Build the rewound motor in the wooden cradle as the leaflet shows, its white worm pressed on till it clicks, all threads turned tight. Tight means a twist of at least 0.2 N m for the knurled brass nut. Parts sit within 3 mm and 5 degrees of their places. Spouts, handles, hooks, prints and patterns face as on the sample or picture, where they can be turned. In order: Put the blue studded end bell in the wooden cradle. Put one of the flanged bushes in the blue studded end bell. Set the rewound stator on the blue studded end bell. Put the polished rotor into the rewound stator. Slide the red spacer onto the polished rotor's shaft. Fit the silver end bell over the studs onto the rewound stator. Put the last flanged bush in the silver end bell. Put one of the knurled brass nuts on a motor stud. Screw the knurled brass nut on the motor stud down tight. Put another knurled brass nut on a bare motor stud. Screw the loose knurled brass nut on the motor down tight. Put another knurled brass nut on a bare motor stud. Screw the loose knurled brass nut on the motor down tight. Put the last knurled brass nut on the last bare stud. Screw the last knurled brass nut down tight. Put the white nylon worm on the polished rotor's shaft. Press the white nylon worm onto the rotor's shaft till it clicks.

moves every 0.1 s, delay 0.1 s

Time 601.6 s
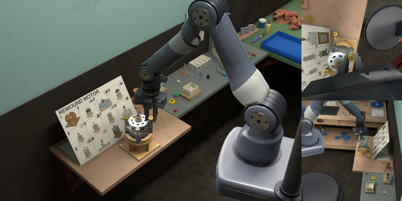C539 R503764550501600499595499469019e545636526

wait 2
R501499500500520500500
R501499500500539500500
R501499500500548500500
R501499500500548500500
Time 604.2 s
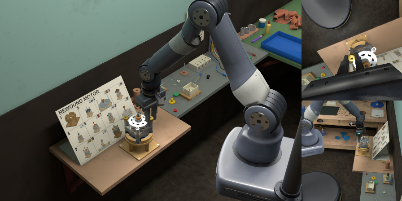C539 R503764550500600500424500435029e545636526

hold
hold
hold
R501499500500488500500
R501499500500476500500
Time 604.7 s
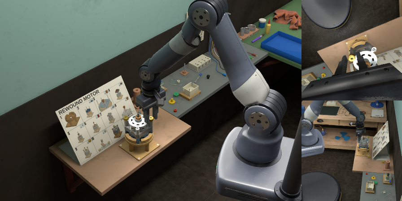C539 R503764550500600500429500430030e545636526

R500499500500471500500
R500498500500473500500
R501493499500484500500
R501487500
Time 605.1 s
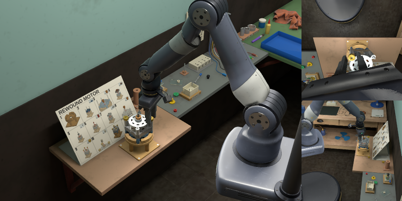C539 R503763550500600500458500409030e546635525

R500486502500498500500
R499489507500497501500
R495490517500492501500
R492490527500488501500
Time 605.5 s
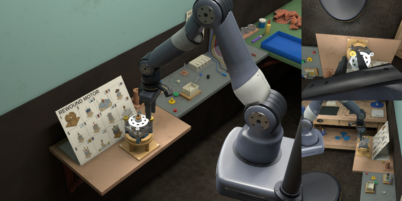C539 R502757554499600500464499407030e549634526

R490490534500484501500
R489491536500482502500
R490497533500482502500
R492504528500482501500
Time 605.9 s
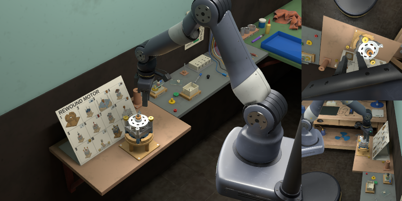C539 R497754569497600498489498401030e548637533

R493513522500482501500
R495520515501482502500
R498528509501482502500
R499535505500482502500
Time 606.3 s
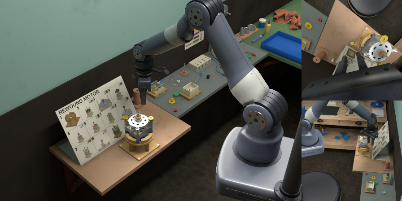C539 R495761576496600498514498401030e544642538

R499540501500482502500
R500541499500482502500
R500540496500483502500
R500536495500484502500
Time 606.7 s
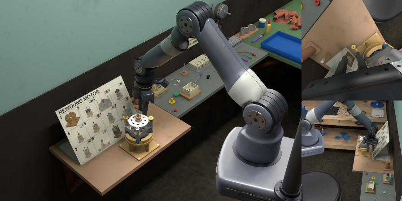C539 R494781576494600495543498410030e537655546

R500528493501487502500
R501518494501491501500
R501509496
R501503498500499500500
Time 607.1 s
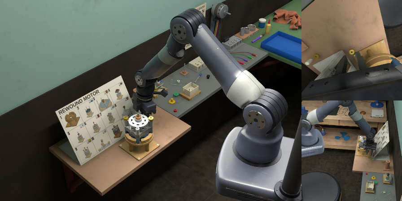C539 R494790574493600494556499417030e533661548

hold
hold
hold
R500506500
R500513500
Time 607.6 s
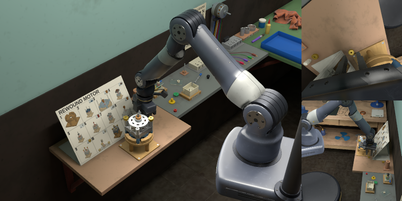C539 R494791574493600495556499417030e533662548

R501515500
R501512500
R501507499
R501502499
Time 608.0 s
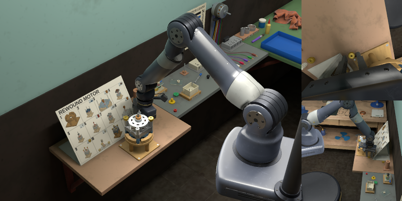C539 R494797574493600494556499417030e531666549

hold
R500499500500500500483
hold
hold
